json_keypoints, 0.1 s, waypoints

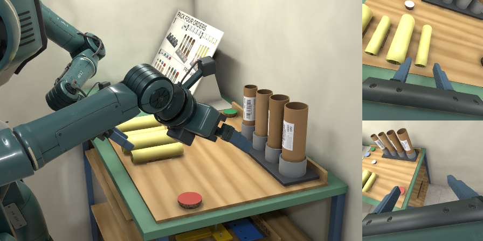R 474 -328 262, 64 44 -64, 57 -82 1, 110. L 326 96 75, 70 12 -70, 18 -98 1, 51. Base. Camera 265 -1173 656, 15 91 -38, 98 -17 -3
{"right": {"points": [397.3, -380.3, 338.0, 436.6, -274.5, 261.3, 510.6, -381.3, 262.0]}, "left": {"points": [242.1, 81.2, 159.2, 332.7, 60.8, 75.3, 320.1, 130.5, 74.6]}, "base": [0.0, 0.0, 0.000]}

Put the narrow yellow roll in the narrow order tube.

{"right": {"points": [396.9, -380.8, 337.1, 436.2, -274.6, 260.9, 510.6, -381.1, 261.7]}, "left": {"points": [269.4, 86.5, 114.2, 359.6, 64.9, 30.2, 347.6, 134.6, 29.2]}, "base": [0.6, -0.6, -0.001]}
